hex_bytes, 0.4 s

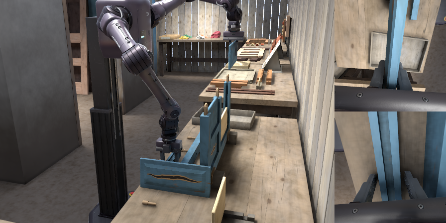R -7 678 1340, 0 100 0, 95 0 -31, 52. L 362 243 1821, 0 100 0, -95 0 32, 18. Base. Camera 692, -1 30 95, 100 3 0

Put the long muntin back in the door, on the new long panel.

8057FF7FA8087FF7FFFFF800800800800800800FF8800800800
